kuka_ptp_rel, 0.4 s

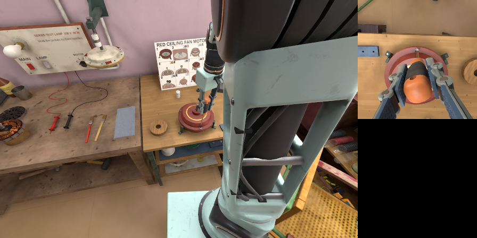R joints -57 13 -63 117 13 58 -38, 412 5 222, -1 0 -100, -44 90 1, 31. Torso joints 418. Base. Camera -5 132 669, 62 -2 -78, -4 -100 0

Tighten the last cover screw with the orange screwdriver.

PTP_REL {A1 -8.79, A2 6.13, A3 -12.17, A4 0.26, A5 7.77, A6 1.46, A7 37.21}
GRIP(1.2)
